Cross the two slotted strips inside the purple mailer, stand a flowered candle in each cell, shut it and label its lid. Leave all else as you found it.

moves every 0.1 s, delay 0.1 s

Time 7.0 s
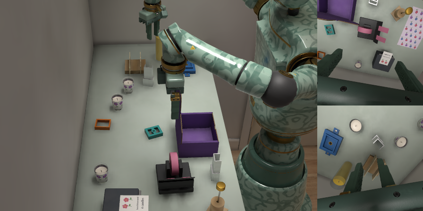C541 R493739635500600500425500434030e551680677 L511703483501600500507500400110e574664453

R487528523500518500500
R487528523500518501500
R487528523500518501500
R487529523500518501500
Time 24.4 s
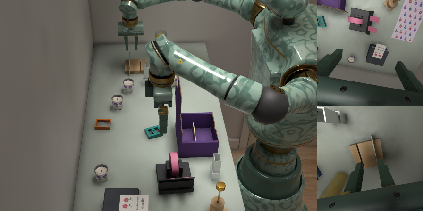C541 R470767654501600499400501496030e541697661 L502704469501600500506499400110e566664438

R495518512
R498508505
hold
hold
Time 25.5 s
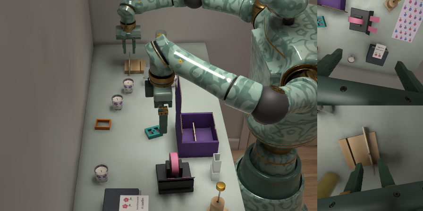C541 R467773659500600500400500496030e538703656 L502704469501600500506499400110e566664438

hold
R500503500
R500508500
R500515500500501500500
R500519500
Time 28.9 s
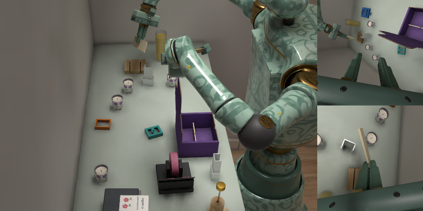C541 R481744635472584453417454467002e566698682 L514696529496563578504578437035e560685434

R516475477488489510500 L516501541519500502500
R516475477489489510500 L517501541519501501500
R517475477489489510500 L517501541518501501500e492518505
R517475477488489510500 L516501541518500502500
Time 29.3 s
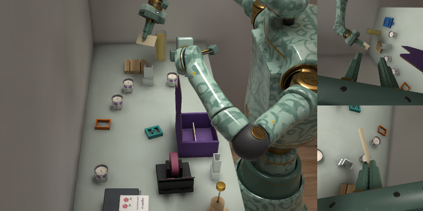C541 R488733624470570435432437464002e573699685 L521696547495539592503592461035e557694436

R517475477488489510500 L516501541519500502500
R517475477489489510500 L515501540519500501500
R518475477489489510500 L512500539518500501500
R518476477488489509500 L510500536516500501500
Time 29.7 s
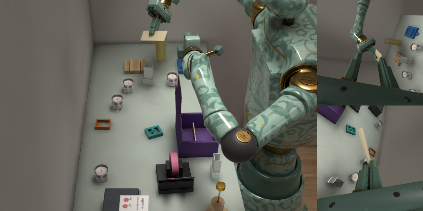C541 R496722614472553420449421466002e577699687 L526696565494513599501599487035e551703442

R518475477488489510500 L508500527512500501500
R519476477489489510500 L505500516508500501500
R520476477489489510500 L503500507
R519476477489489510500
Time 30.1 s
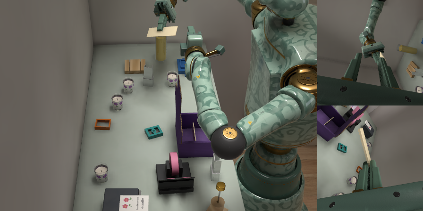C541 R503713605479537410464411472002e578700688 L529696573494500600500600500035e547706447

R519476477489489509500
R520477478489490509500
R518480480489491509500
R517484481491491508500
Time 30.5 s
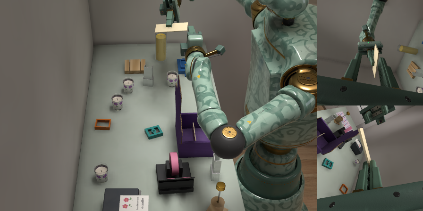C541 R512702594490517402483403485002e577701687 L529696573494500600500600500035e547705448

R517486481492491508500e489516494
R518487480491491508500e489533492
R516490483490492507500e489537490
R512493489493494506500e492528491
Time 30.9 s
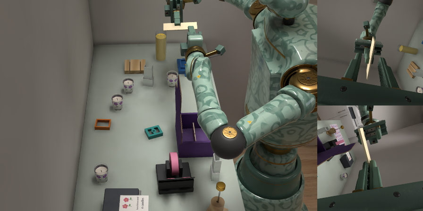C541 R518697586501506400495400494002e574708685 L529696573494500600500600500035e547705448

R507496494496496504500e494517493
R504498497e498508497
hold
hold
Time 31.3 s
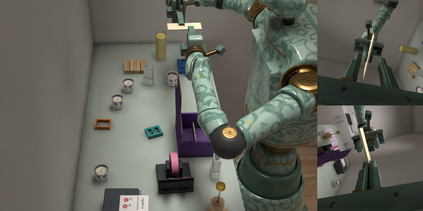C541 R521696584506500400500400500002e571717682 L529696573494500600500600500035e547705448

L501500503
L502500507
L502499513
L502499517
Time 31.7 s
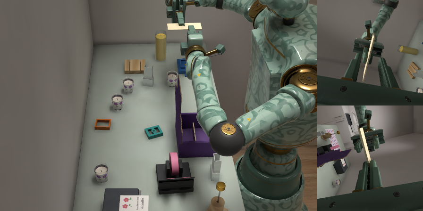C541 R521696584506500400500400500002e571717682 L529696576495500600500600500035e545701450

L501499517
L500500515
L499500511
L499500507
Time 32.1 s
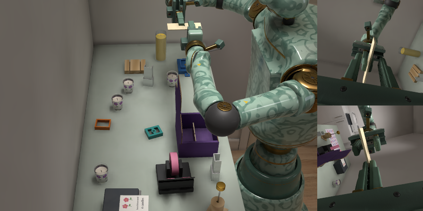C541 R521696584506500400500400500002e571717682 L529696583495500600500600500035e542690456

hold
hold
hold
L501499500500500500465
hold
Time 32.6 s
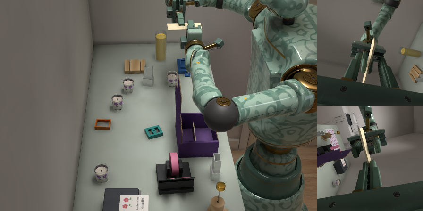C541 R521696584506500400500400500002e571717682 L529696583494500600500600500035e542689457

hold
hold
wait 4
L502499500
hold
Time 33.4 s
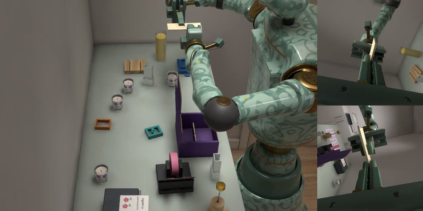C541 R521696584506500400500400500002e571717682 L529696583494500600500600500002e542688457

hold
L501500500
hold
R500500500500500500528
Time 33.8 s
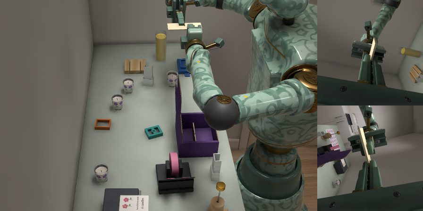C541 R521696584506500400500400500002e571717682 L529696583494500600500600500002e542687457

hold
hold
hold
hold
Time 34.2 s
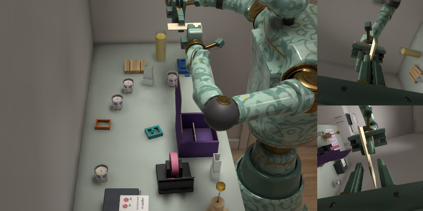C541 R521696584506500400500400500030e571717682 L529696583494500600500600500002e542688457

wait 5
R501500506e504503501 L505498500498500500500
R500500514e507507501 L510497499495500500500
R497500522502501500500e508508501 L518498497490500500500
R493503526504501501500e506508500 L524502494485500499500
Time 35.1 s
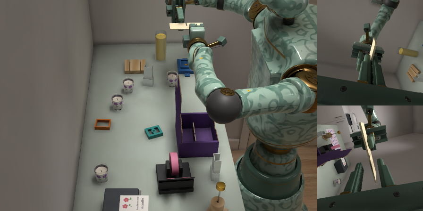C541 R520696590505501400500400499030e574719683 L533695583495508600500600492002e545675458

R488508521509502502500e500501500 L524510488483500499500
R482514514513503502500 L522518483482500499500
R478521508516504503500 L517524479482500499500
R478526506518504503540 L514528478481500499500
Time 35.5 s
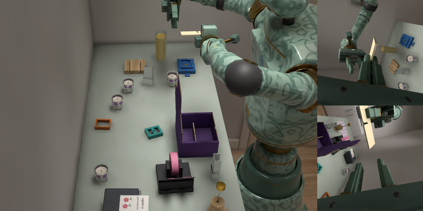C541 R514701597502516401502401484030e573719683 L542701577494530595502595470002e553659458

R478528506518504503500 L512530478481500499500
R478529506518505504500 L510530479481500499500
R479530506519505504500 L508531478482500499500
R480530506519505503500 L507532477482500499500
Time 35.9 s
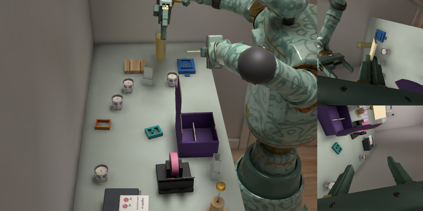C541 R503715600493545411506411454070e567716680 L547716566495558581503581442002e561648459

R480529506518505503500 L505532478482500499500
R480529507518504503500 L504532478481500499500
R480530508518504503500 L502531478481500499500
R480530507518505504500 L501531477482500499500
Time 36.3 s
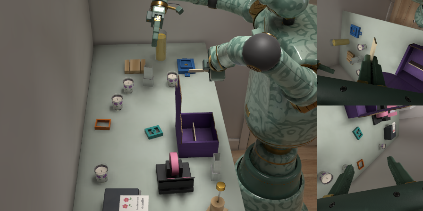C541 R494729603486567427505427432070e561714678 L548730556496578562504562422002e563642466

R481529507518505504500 L500531477482500499500
R481529507518504504500 L499531478481500499500
R482529508518505503500 L497531479481500499500e493496530
R482529508518505503500 L495531479482500499500e489502527
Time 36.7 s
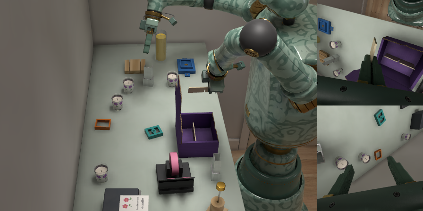C541 R486742606478583449503448414070e556713674 L548744546498592538504538408002e561640478

R482529508519505504500 L493530479482499499500e488505529
R483529507519504504500 L491529480482500500500e488506533
R483529507518504503500 L489527483483500500500e486510530
R484529508517505503500 L488524486484500499500e483516522
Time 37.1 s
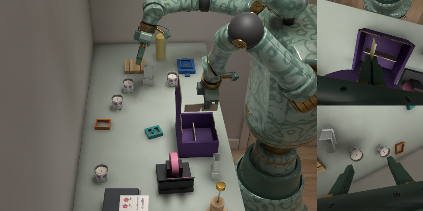C541 R478755610471593476499474403070e549713668 L544757538499599513505513401002e555643490

R486529507517505503500 L490517489488500499500e487514515
R489526506516504503500e487496486 L493510494493500500500e493508511
R493518504512503503500e489492490 L497504497
R497511502508502502500e493495493
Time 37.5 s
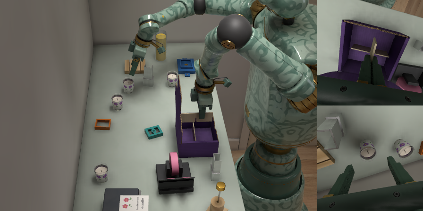C541 R472766613467594499494497400070e544712662 L540763534500600500505500400002e551647495

R499506501e496497496
Re499499499
hold
hold
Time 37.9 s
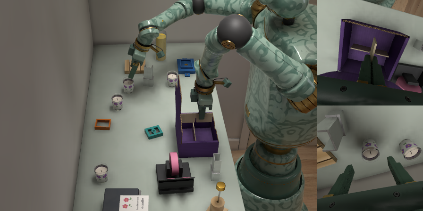C541 R472768613466594502493500400070e543712661 L540763534500600500505500400002e551647495

L501503499
L502507498500501500500e495506500
L502512497e491511498
L502516497500501501500e489514498
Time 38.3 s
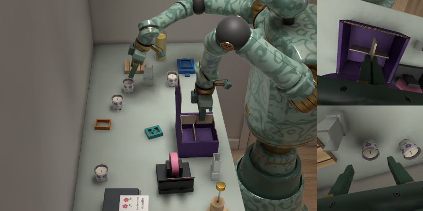C541 R472768613466594502493500400070e543712662 L541765534500600500504500400002e550648495

L501519498e488517499
L501518499e488519499
L501514500e490516498
L501508500e494510498
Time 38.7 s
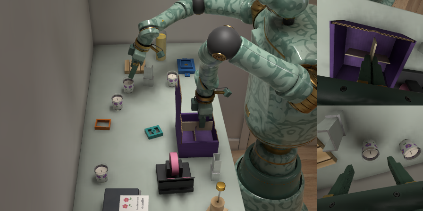C541 R472768613466594502493500400070e543712662 L541773533499600500504500400002e545656494

L501504500e497506499
hold
hold
hold
L500500500
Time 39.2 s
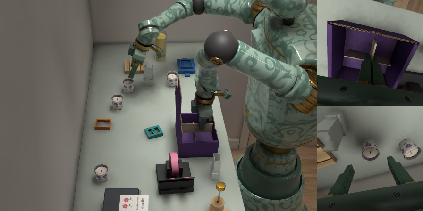C541 R472768613466594502493500400070e543712662 L541775533499600500504500400002e543659493

Le498503496
L500502500e496507494
L500504500e496508496
L500505499e497507499
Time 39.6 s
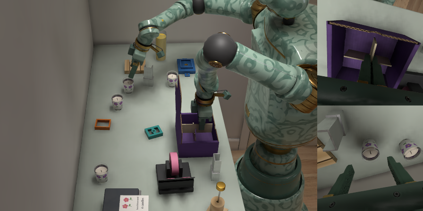C541 R472768613466594502493500400070e543712662 L541775533499600500504500400002e542660492

L500505500e496508497
L500505500e496508497
L500505500e496509497
L500506500e496509497
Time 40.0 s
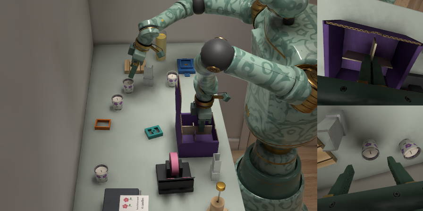C541 R472768613466594502493500400070e543712662 L541778533499600500503500400002e540663490

L500505500e497507498
L500505500e497508499
L500505500e497508498
L501505500e496510495
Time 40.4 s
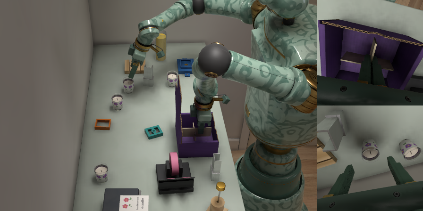C541 R472768613466594502493500400070e543712662 L541781533499600500503500400002e539668489

L501505500e497509497
L500505499e497509496
L500506499e497509496
L500505500e497509496
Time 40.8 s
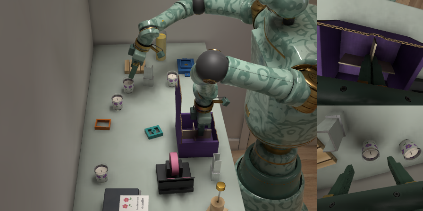C541 R472768613466594502493500400070e543712662 L541783533499600500503500400002e537671487

L501505500e497511496
L500504500e498508497
L501506500e498510498
L501505500e498509498
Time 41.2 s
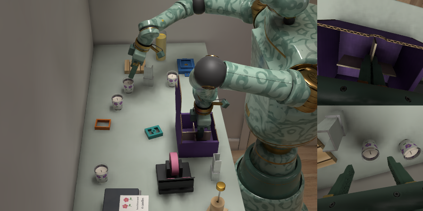C541 R472768613466594502494500400070e543712661 L541785533499600500503500400002e536675486

L501505500e498509496
L501505500e498510496
L500505500e498511495
L500500500e500500501
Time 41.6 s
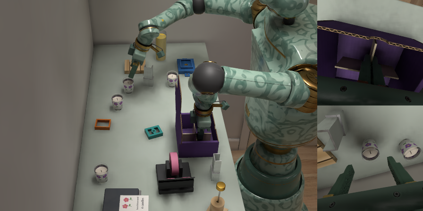C541 R472768613466594502494500400070e543712661 L541787533500600500503500400002e535679484

Le500497503
Re500499500
hold
hold
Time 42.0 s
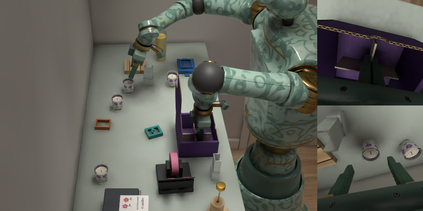C541 R472767613466594502493500400070e543711662 L541787533499600500503500400002e535678485

hold
R500499500
hold
R500502500
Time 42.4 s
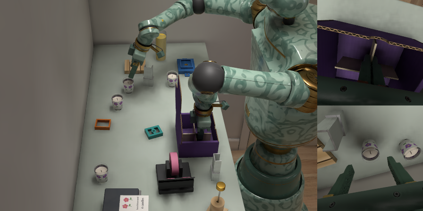C541 R472768613466594502493500400070e543711661 L541787533499600500503501400002e535678484

R498507500
R495513500e497501496
R493519499e496503494
R493521499
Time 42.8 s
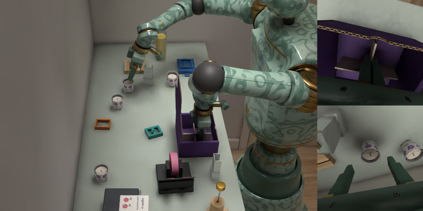C541 R470772613466594502493500400070e543712661 L541787533499600500503500400002e535678484

R493521500
R494516501
R497510500
R499504500
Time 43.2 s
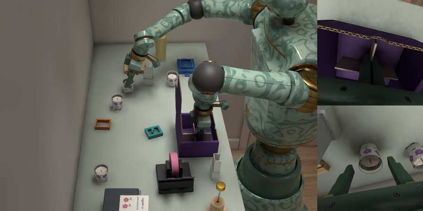C541 R467781613466594502494500400070e541716657 L541787533499600500503500400002e535678484

R500501500
R500500500
R500500500500500500472 L500500500499500500518
hold
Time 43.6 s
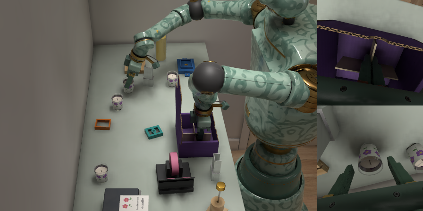C541 R467781613466594502494500400056e541716657 L541787533499600500503500400016e535678485

hold
hold
hold
hold
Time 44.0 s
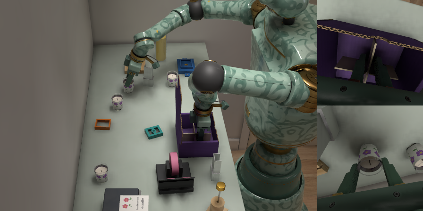C541 R467781613466594502494500400048e541716657 L541787533499600500503500400020e535678485

hold
R500495500 L501495500e501500495
R500490499e499495501 L501488499e502498489
R501481494 L501476499e504490486
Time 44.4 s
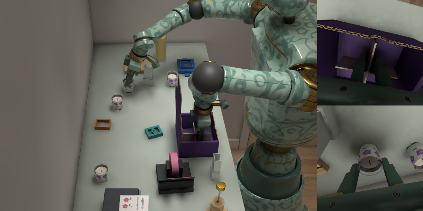C541 R467779613466594502494500400048e541715657 L541785533499600500503500400020e536678483

R504476490 L502466499
R514470486 L505457494500499501500
R529474482 L510456487500496501500
R539478480 L510459475499494502500
